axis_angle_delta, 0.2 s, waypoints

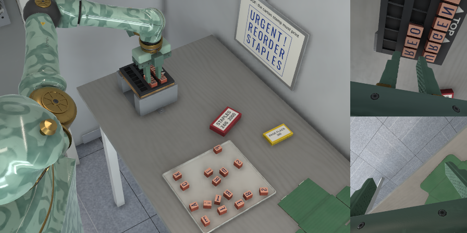R 467 -227 263, 0 0 -100, 0 100 0, 110. L 279 623 134, 1 0 -100, 83 55 1, 27. Base. Camera 365 -373 1066, -1 66 -75, 100 2 0

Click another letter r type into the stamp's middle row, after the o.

right position: 0.0 0.0 0.0
left position: 6.2 -9.9 -1.0; rotation: -0.98 0.09 -0.16 0.3
base: 0.0 0.0 0.0
